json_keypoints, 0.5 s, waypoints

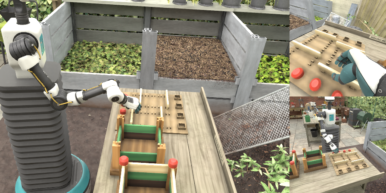R 579 -166 93, 5 47 -88, 100 -5 3, 28, tips 15 25 125, 21 69 126, 4 68 126, -12 69 122, -28 71 109. Base. Camera 394 -1536 1045, 16 83 -53, 99 -15 5
{"arm": {"points": [573.0, -221.7, 198.7, 555.3, -164.3, 92.0, 603.7, -166.9, 93.7], "thumb": [14.7, 25.1, 124.7], "index": [21.4, 68.9, 125.6], "middle": [4.3, 68.3, 125.6], "ring": [-12.0, 69.1, 121.5], "little": [-27.7, 70.9, 109.4]}, "base": [0.0, 0.0, 0.000]}

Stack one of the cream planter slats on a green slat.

{"arm": {"points": [574.2, -219.9, 187.7, 555.4, -162.8, 81.1, 603.7, -165.7, 82.0], "thumb": [14.6, 25.2, 124.7], "index": [21.4, 69.1, 125.7], "middle": [4.3, 68.0, 125.6], "little": [-27.7, 71.1, 109.4]}, "base": [0.0, 0.1, 0.000]}
